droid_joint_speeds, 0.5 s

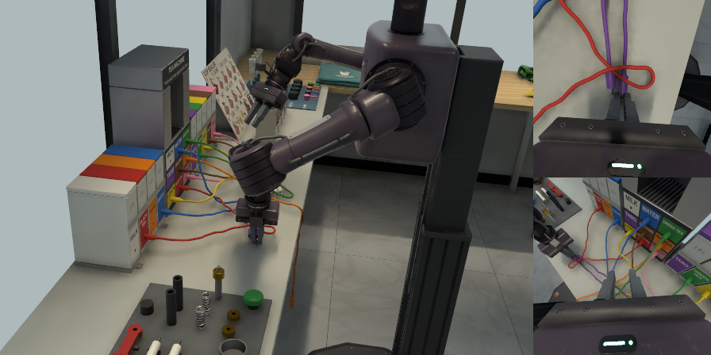R joints -20 64 26 119 -70 3 56, 442 -300 1014, 43 51 -74, 77 -64 0, 24. L joints 62 21 -100 94 -60 -23 68, 366 -8 784, 0 -17 -98, -100 -4 0, 6. Torso joints 785. Base. Camera 181 1315 1620, 11 -89 -44, -99 -15 5

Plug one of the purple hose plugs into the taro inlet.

[0.00, 0.00, 0.00, 0.00, 0.00, 0.00, 0.00, 0.78, 0.00, 0.09, 0.00, 0.08, 0.01, -0.01, -0.02, 1.00, 0.000, 0.000, 0.000, 0.000]
